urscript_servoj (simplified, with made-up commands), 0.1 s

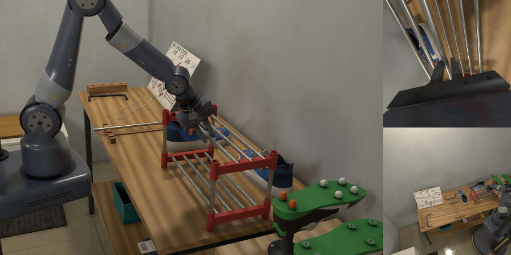R joints 28 27 101 17 24 62, 509 -207 206, 48 -12 -87, -84 20 -50, 20. Torso joints 517. Base. Camera -290 -1157 765, 56 73 -39, 80 -59 5
servoj([0.4850, 0.4727, 1.7594, 0.2915, 0.4168, 1.0882])
rq_move(209)
set_torso([0.517])
set_base([0.000, 0.000, 0.0000])

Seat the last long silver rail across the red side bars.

servoj([0.4881, 0.4395, 1.7681, 0.2801, 0.4406, 1.0990])
set_base([0.000, 0.000, -0.0001])
